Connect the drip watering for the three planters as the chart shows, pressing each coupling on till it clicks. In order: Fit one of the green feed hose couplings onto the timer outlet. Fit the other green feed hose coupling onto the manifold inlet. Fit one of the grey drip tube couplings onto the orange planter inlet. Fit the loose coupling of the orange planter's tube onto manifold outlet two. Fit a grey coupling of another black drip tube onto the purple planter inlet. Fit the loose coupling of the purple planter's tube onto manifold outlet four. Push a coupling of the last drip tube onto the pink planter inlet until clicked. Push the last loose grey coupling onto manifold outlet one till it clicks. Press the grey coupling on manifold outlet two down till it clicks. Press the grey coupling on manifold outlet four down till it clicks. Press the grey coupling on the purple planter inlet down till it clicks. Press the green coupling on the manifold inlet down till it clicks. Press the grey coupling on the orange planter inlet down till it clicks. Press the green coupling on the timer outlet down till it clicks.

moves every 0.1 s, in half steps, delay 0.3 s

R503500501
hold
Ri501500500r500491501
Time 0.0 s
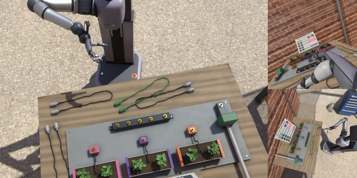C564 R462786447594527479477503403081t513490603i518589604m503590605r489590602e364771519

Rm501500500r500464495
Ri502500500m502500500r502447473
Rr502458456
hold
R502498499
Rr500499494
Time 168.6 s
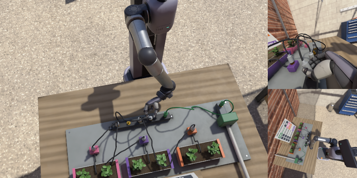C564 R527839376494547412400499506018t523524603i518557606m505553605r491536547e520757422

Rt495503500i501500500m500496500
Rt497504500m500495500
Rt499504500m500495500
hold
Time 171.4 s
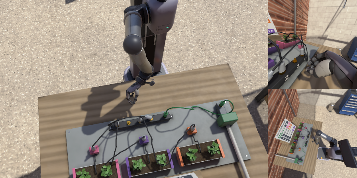C564 R499834396505574433404484476001t513533604i520550605m506543605r491534555e501737426

hold
Rt501508497i499497498m500495498r500500499
Rt501509497r500500497
Rt500505499i499500500m500497499
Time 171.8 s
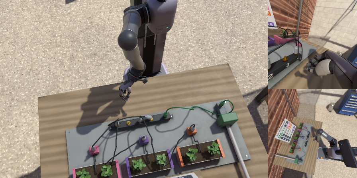C564 R492834400505580440406483469000t513535605i520545606m505543606r491534555e497733428

Rt500504499r500500498
Ri500498500r500501498
Rt500504499m499498499
Rr501500500
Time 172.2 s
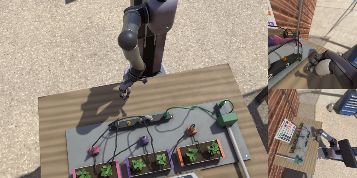C564 R492834400505580440406483469000t513537605i520544605m506542606r491534553e497733428

Rr500500501
hold
Rr500500501
hold
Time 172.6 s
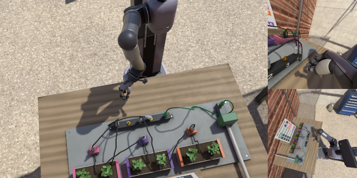C564 R492834400505580440406483469000t513536605i520544605m505542606r492535551e497733428

hold
hold
hold
hold
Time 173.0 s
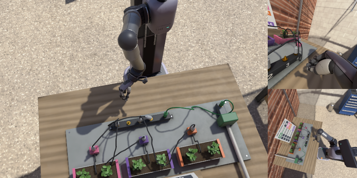C564 R492834400505580440406483469000t513537605i520544605m505542606r492534553e497733428

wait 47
R515490499498512490500t500503499i499499500
R526482496499524479500t499497500i500504500m500504500r500500501
R540478493498536471500t499486500i501513500m500514500r500499502
R548480492498540467500t500479500i501518500m500521500r500499502
R552486491497542465500t500481500i500516500r500500502
R556490489497542465500m500510499
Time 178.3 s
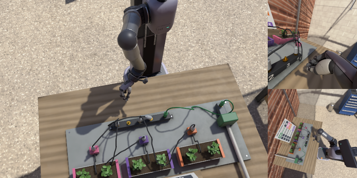C564 R493833400505580440405486473000t513536605i520545606m505543606r492534553e496732428

R556492489497542465500t500495499
R556494489497542465500
R556496489497542465500
R555498488495542465500
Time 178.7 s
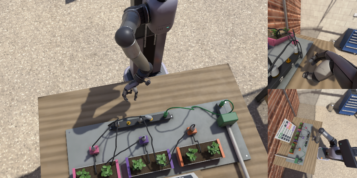C564 R500830398506578437400503494035t513516605i520563606m505563606r492534555e493730430

R555498488495542465500
R554500486495542465500
R554500484497542465500
R554502484497542465500
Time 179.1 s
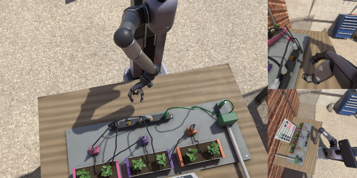C564 R508830396506576435404521516038t513514604i520564606m505565605r492534556e492731430

R555502481497542465500
R552504480497542465500
R551506476497542463500
R548508473497542463500
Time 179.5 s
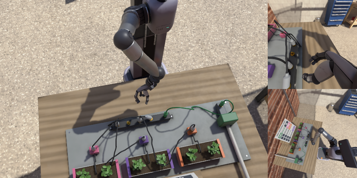C564 R516830394505573432415539536038t513514604i520564606m505565605r492534556e492733428

R537514467497542463500
R527516464496540467500
R515514473497530475500
R509508484
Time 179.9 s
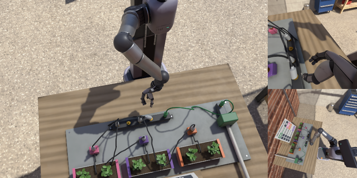C564 R524831390503572430433554552038t513514604i520564606m505565605r492534556e492736427

hold
hold
hold
hold
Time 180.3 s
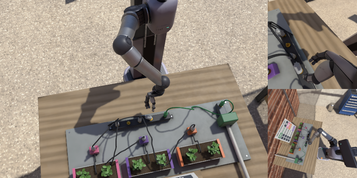C564 R527833385501570429452563561038t513514604i520564606m505565605r492534556e491740426

R494512485
R487526466
R480536452
R479538446501500502500
R483528461
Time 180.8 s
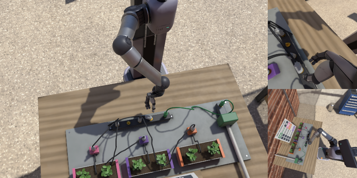C564 R527834385501570429453563562038t513514604i520564606m505565605r492534556e490740426

R491516478
hold
Rt500504500i500495499m500496500
Rt500505500i500494499
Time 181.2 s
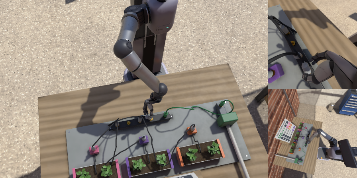C564 R524839377501570429453563562038t513514604i520564606m505565605r492534556e491745424

Rt500505500i500495500m500496500
Rt500504500i500496500m500496500
R501498502t500504500i500496500m500496500
Ri500496500m500496500
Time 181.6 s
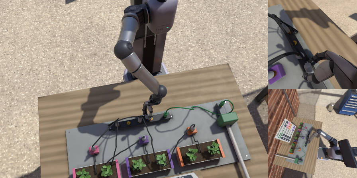C564 R523840376501570429453563562032t513517604i520560605m505562605r492534556e492746424

Rt500504500i500496500m500496500
Rt500504500i500496500m500496500
Rt500499500i500496500m500496500
Ri499501500m500495500
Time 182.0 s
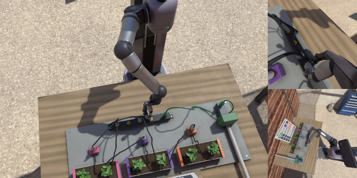C564 R523840376501570429453563562022t513521604i520555605m505557605r492534556e492746424

Rt500505499i499498499m500499499
Rt501514496i499495498m500497498r500500498
Rt502521494i499491498m500494497
Ri499490497m500492496r500500497
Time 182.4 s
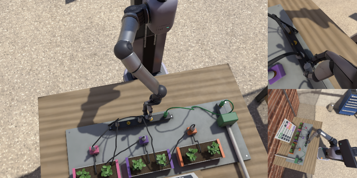C564 R523840376500570429453563562020t513521605i520553605m505553605r492534556e492746424

hold
Rt502518494i498489496m499491496r500500498
Rm499492497r500500498
Rr500500498
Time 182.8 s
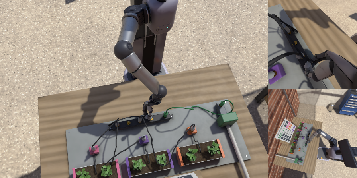C564 R523840376501570429453563562016t513525604i520553605m506553605r492534554e492746424

hold
Rr500500498
hold
R501498502499498503500
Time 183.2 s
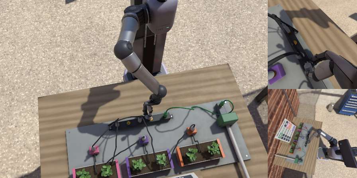C564 R523840376501570429453563562016t513524604i520553605m505553604r492534551e492746424

R501494502496492512500r500501498
R501492502494486524500
R501488502492480535500
R503486503490478540500
R505484502488478543500r499501499
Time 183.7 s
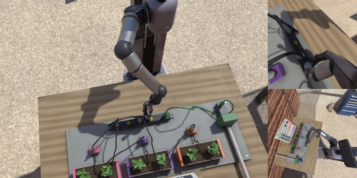C564 R523840376500570428450562560016t513524604i520553605m505553604r492535548e492746424

R505484502488478543500
R508486503488476543500
R510488505490476542500
R512488504488476543500
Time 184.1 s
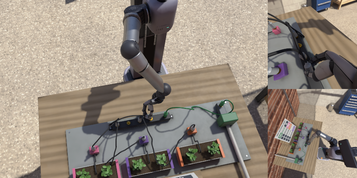C564 R523838376494566425432553551016t513525604i520553605m505553604r491536547e499745423

R512488504488478543500
R514488503488478543500
R514488503488478543500
R514490503488476543500
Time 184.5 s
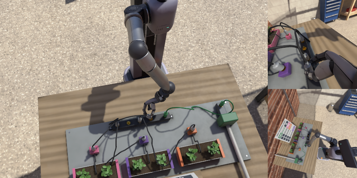C564 R524836376490560420416538539016t513524604i520553605m505553604r491536547e509745423

R514492503488476543500
R514492503488476543500
R514492503490478540500
R510494503492484531500
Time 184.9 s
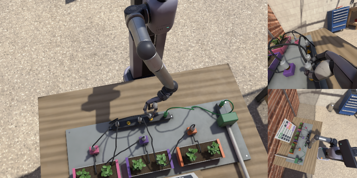C564 R526835376487553416406520527016t513524604i520553605m505553604r491536547e518747424

hold
R503498503
hold
hold
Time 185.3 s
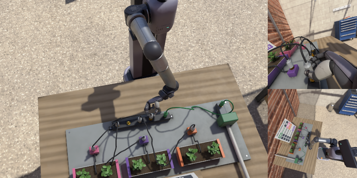C564 R527834376487546412401502516016t513524604i520553605m505553604r491536547e526750425

hold
R501504504493500505500t503528488i497484494m499488495r500500501
R500512504486500508500t505537481i497479491m499484492
R500520504t505537480
R500524504489500506500t505537480i498477490m500483492
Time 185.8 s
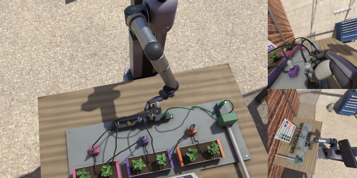C564 R527834376487545412401500515016t513524604i520553605m505553604r491536547e527751425

R501526504r500500499
R501526504t503536480i498476489m502485493
R501520502
hold
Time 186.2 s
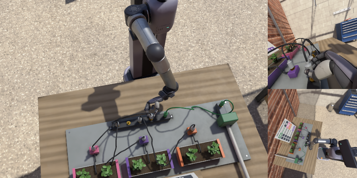C564 R527836376485540409401498515014t515526604i518554606m502551604r491536547e529755426

Rt500536480
hold
Rt498535480i492475488m502485492
hold
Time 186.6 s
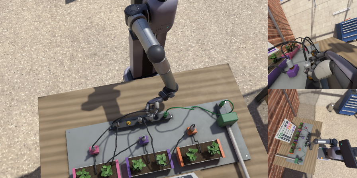C564 R527838377485538409401497515013t517526604i524554606m502550604r491536547e530758426

hold
Rt496533482i495472487m505484491
hold
R502508499t494530485i496475490m505485492
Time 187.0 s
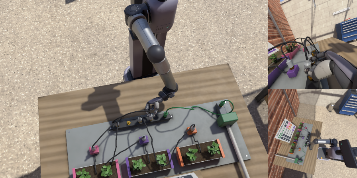C564 R527838377485537408401497515012t518528603i521556606m500550604r491536547e530758426

R502498499t493527487i496477490m505486492
R503484501t492525488m505487493
R501474508t491524489i493477490m503488494
R501468519502500499500t495525489i493481492m498491496
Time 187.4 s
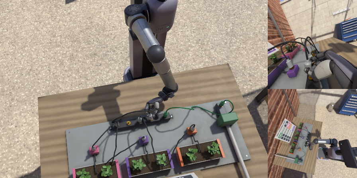C564 R527838377485537408401497515012t518528603i522556606m500550604r491536547e530758426

R503474537t503525491i494486494m498491497
R508478548t511516496i495493497m499492497
R507488542t515512498m499491496
R504492528t517512498
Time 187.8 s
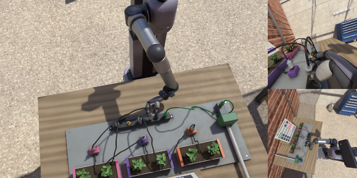C564 R528836377485539409401497515010t501527602i522547604m506553605r491536547e530755426

Rt514515496m499492497
Ri498490496m500495498
hold
Rt503517494
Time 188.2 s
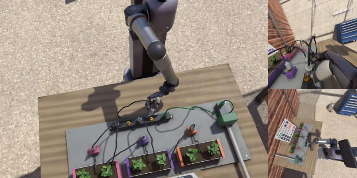C564 R528833383486539409401498515013t506525604i519551605m506552605r491536547e531752427

hold
hold
hold
R498494490515500499500
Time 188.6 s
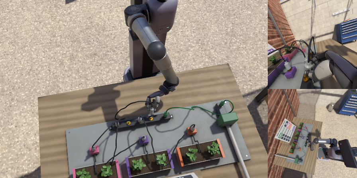C564 R528833384485539409401498515015t513525604i519553605m506551604r491536547e531752427

R497492480532502499500
R494490468546502497500
R495496464552502497500
R495502465554502496500
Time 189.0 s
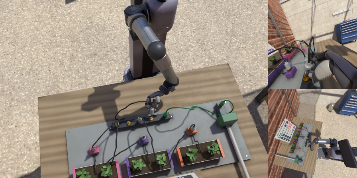C564 R528833384485540410401497515015t512525604i519553605m506551604r491536547e530752427

R496510472552502497500
R497508480540500498500
R498506490523500498500
hold
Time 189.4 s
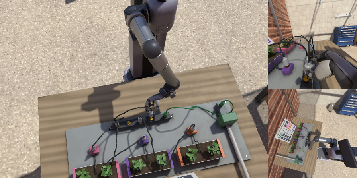C564 R527833379485561422401495515015t512525604i519553605m506551604r491536547e524747425

hold
hold
hold
R501504502
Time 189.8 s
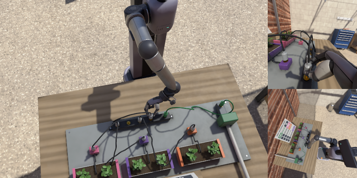C564 R527835377486574434401494515015t512525604i519553605m506551604r491536547e520746424

R501508502
R501512502
R501514502
R501514502i499487495m499497499
R501512502
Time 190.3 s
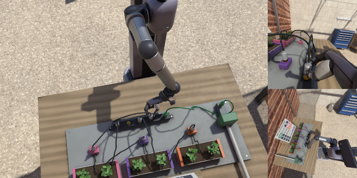C564 R527836377486574434401494515015t512525604i519553605m506551604r491536547e520747424

R501508502
hold
Rt503519493i498485494m500496498
Rt503522493i498484494m500495498
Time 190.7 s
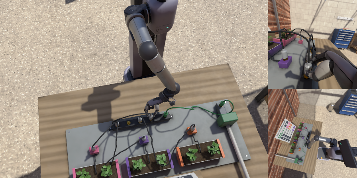C564 R527838377486574434401494515015t512525604i519553605m505551604r491536547e520749424

Rt503524491i497483493m500494497
Ri497483493
Rt503527489i497481492m500492497
R501502502t503530487i498480491m500490496
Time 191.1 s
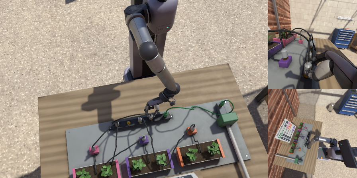C564 R527838377486574434401494514014t513525604i520553605m505550604r491536547e521749424

R503504501t503530486i498479491
R504506500
R503510501
hold
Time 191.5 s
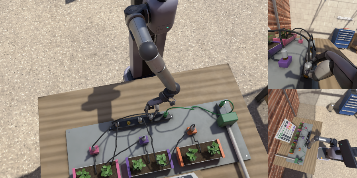C564 R527838377486574434401494514014t513525604i519553605m505550604r491536547e521749424

hold
hold
hold
R500512496t505534482i496476488m498486492
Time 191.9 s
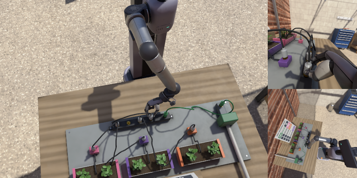C564 R527839377486573434401494515014t513526604i520553605m506551605r491536547e521750424

R500518494t505535481i496475487m498485492
R499522492
R499524492
Ri496474487
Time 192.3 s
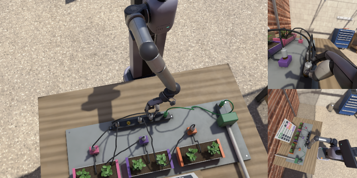C564 R527839377486573434401494515013t513526604i520553605m505551605r491536547e521750424

hold
Rt504535480i497478491m503485492
hold
hold
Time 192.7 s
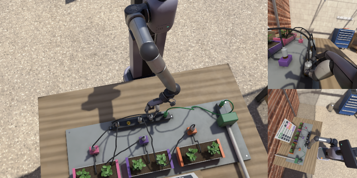C564 R528840377486573433401494515012t514527603i520554605m502550604r491536547e522751424

R496514489t504535480i488481492m496481489
hold
Rt509532482i491478490m497479488
Rt506532482m502482490
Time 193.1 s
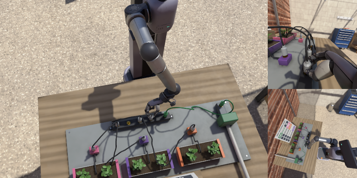C564 R528841377486573434401494515011t512528603i528552605m509553605r491536547e522752424

hold
Rt503533481m502486492
Rt507533481i488478490m504492496
hold
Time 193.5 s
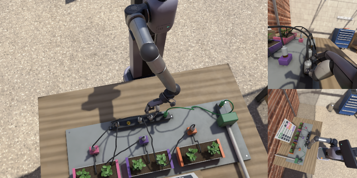C564 R528842377486574434401494514011t514529603i527554606m502550604r491536547e522752424

Ri489475489m502490496
Rt506529483i496478490m500490495
R496504484
Rt507532482i494476490m498491496
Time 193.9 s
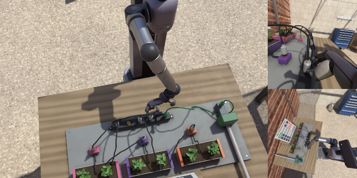C564 R528842378486574434401494514005t511533601i520554606m505546601r491536547e522753424

hold
Rt507531483i491478491
R498500490t504516494i498489497m499496498
R499496498t501500499i501500499m500500499
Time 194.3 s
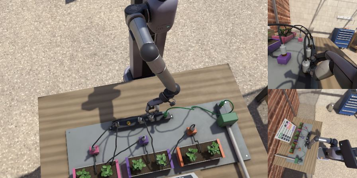C564 R528842378486574434401495515001t511533602i525552605m506540600r491536547e522752424

R500492500t500498499i500502499m500502499
Rt500497499i501503499m501503499
R501494502492500501500t501497500i501503500m501505501
R502496499478500500500t502491502i500508500m501512503r500499502
